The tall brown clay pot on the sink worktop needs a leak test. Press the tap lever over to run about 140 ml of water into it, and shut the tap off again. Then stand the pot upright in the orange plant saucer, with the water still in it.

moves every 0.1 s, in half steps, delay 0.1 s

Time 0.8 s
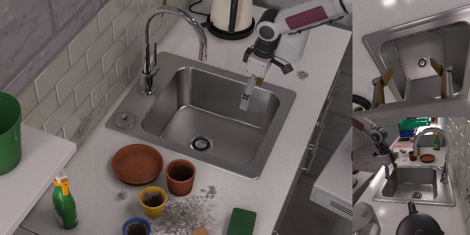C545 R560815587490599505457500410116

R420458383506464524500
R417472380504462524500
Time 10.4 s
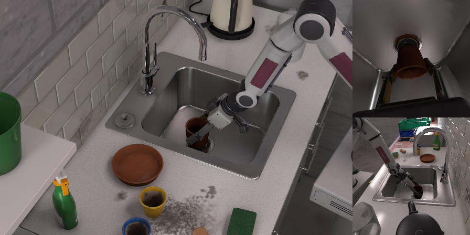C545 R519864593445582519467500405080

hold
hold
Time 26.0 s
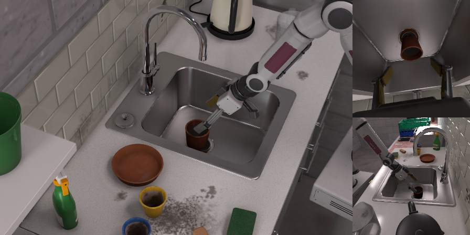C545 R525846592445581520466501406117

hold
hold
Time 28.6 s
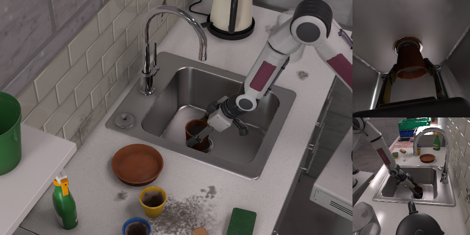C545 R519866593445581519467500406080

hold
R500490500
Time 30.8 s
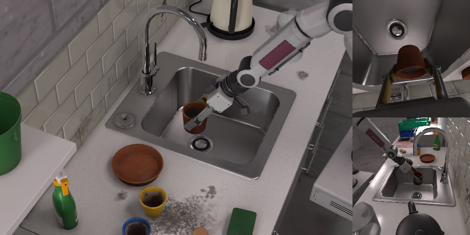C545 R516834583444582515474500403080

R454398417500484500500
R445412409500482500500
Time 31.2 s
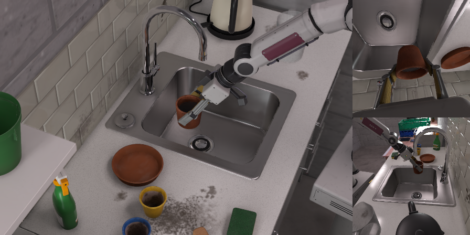C545 R509817571444582510483501402080

R417468394499480501500
R413478393499480501500
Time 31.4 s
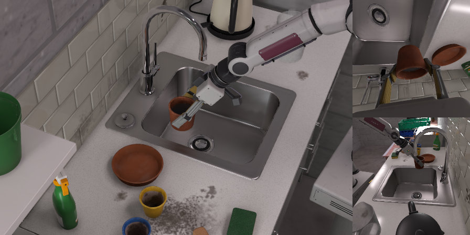C545 R503812563443582507488501401080

R411484391499480501500
R410486393499480501500
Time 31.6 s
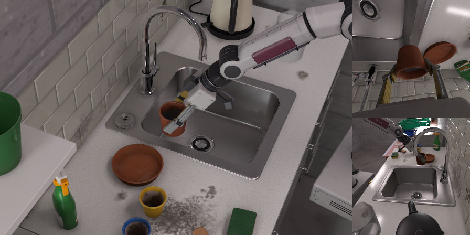C545 R496810555443582504493500400080

R411490394500482500500
R415492398500482500500
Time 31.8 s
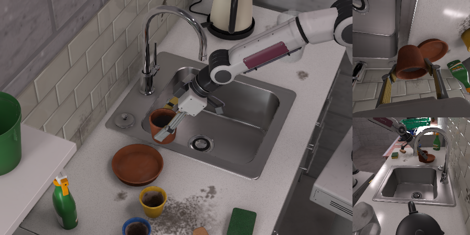C545 R489809546442582501499500400080

R424500407501486501500
R436508423500488503500
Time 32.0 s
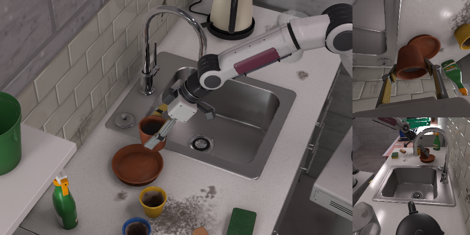C545 R482809538443582498503500400080

R455518446
R474522469499494501500
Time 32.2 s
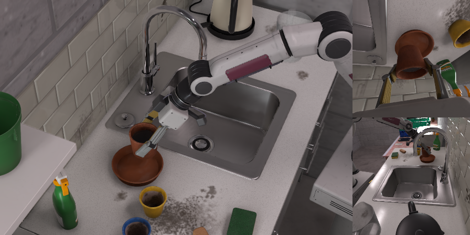C545 R476809531443582497507501400080

R489518486
hold
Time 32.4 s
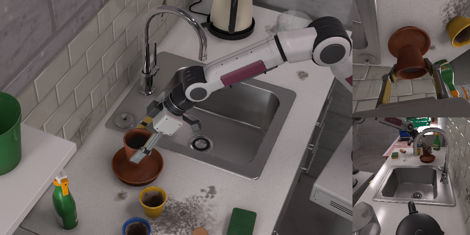C545 R473811528442582496509501400080

hold
R500500500
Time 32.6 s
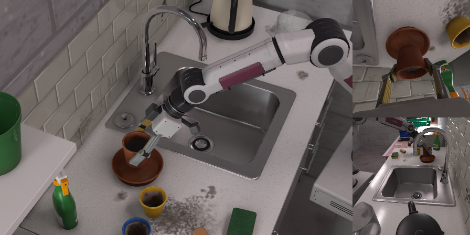C545 R473812527442581495510500400080

hold
hold
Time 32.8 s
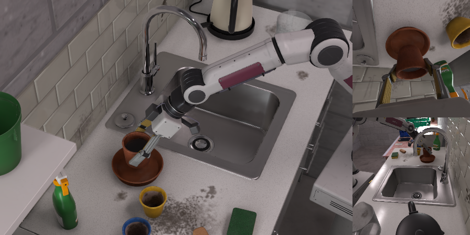C545 R473812527442581495510500400080

R500506500
R500514500
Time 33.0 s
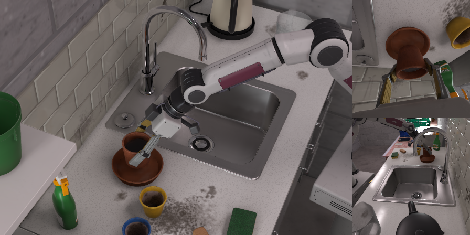C545 R473812527442582495510500400080

R500528500
R501538501500502500500
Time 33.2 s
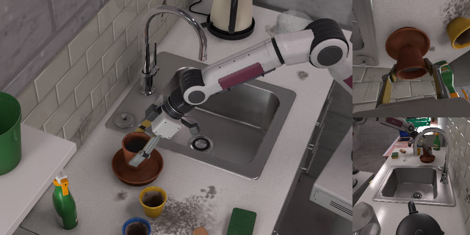C545 R473813527442582495510500400080

R501538501
R501532501
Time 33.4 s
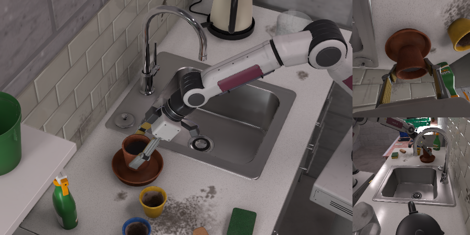C545 R473816527442582495509500400080

R500524500
R499520501
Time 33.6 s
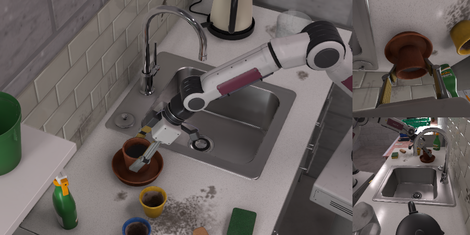C545 R473819527442581495509500400080

hold
hold
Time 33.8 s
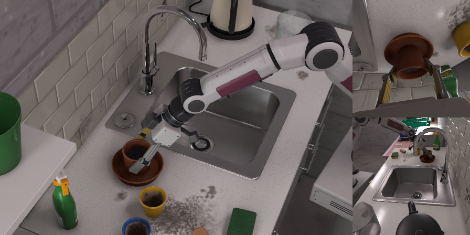C545 R473821527442581495509500400080

R501504501500500500500
hold
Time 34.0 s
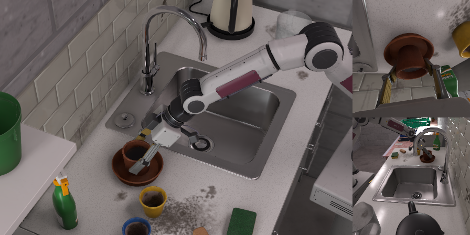C545 R473821527442581495509500400080

hold
hold
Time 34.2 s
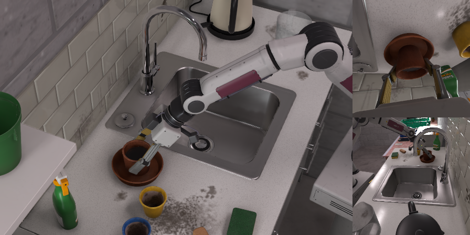C545 R473821527442581495509500400080

R500506500500500500536
hold
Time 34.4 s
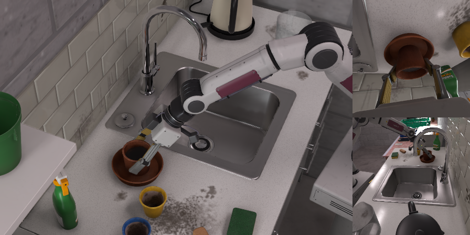C545 R473821527442581495509500400080

hold
hold
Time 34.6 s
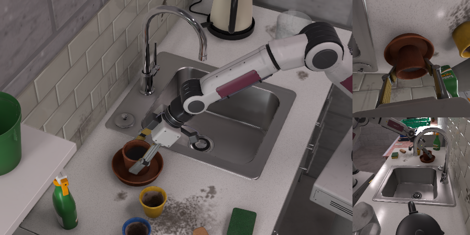C545 R473821527442581495509500400080

hold
hold
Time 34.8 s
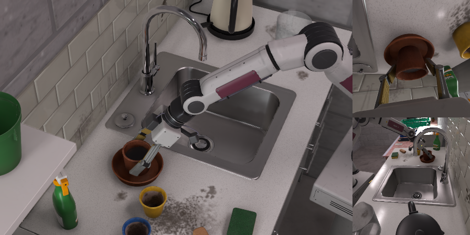C545 R473822527442581495509500400103

hold
hold
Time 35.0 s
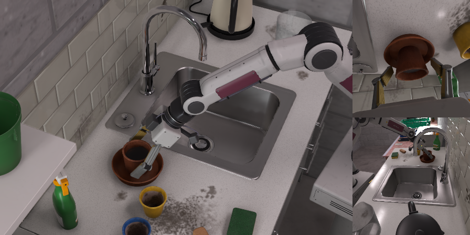C545 R473822527442581495509500400116

hold
hold
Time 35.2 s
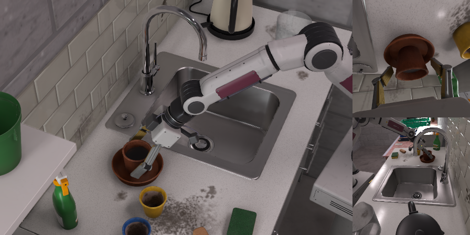C545 R473822527442581495509500400116

R506488500
R516474502
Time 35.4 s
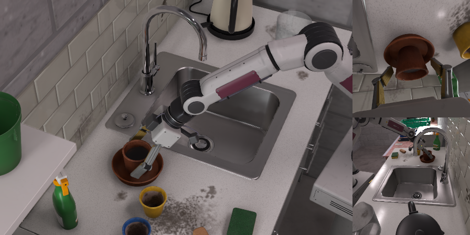C545 R473822527442581495509500400116

R530448502
R542426504
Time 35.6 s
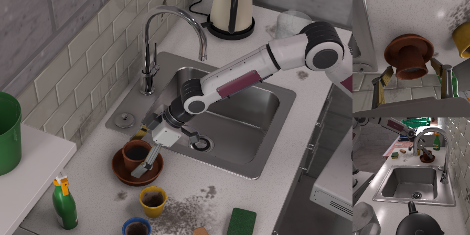C545 R473821527442581495509500400116

R554404504
R561396506
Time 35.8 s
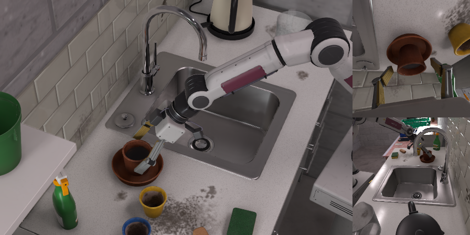C545 R476816528442581495509500400116

R562394508
R558400506
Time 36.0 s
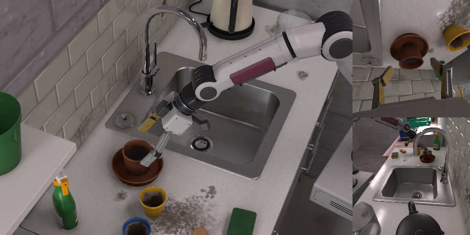C545 R481807528442581495509500400116

R547420506
R534440504
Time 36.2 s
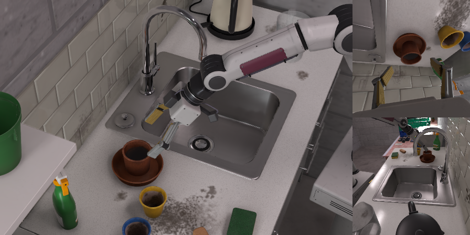C545 R486799529442581495509500400116

R520466501
hold
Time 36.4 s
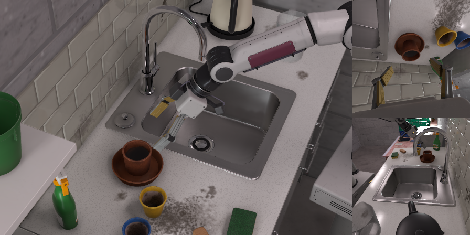C545 R489793529442581495509500400116

R503496500
hold
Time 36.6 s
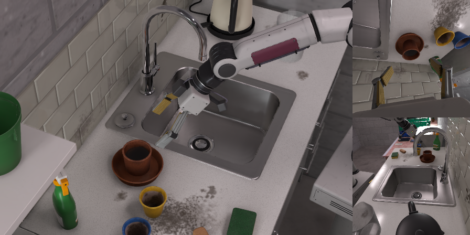C545 R490792529442581495509500400116

hold
hold
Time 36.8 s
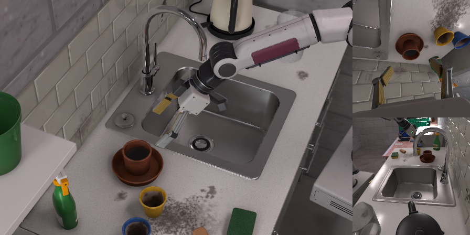C545 R490791529442581495509500400116

R500500500
hold
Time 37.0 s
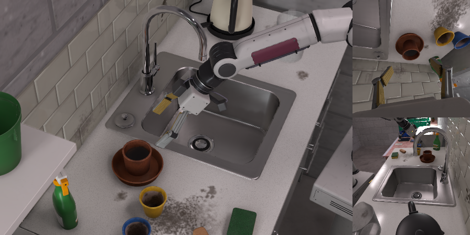C545 R490792529442581495509500400116

hold
hold
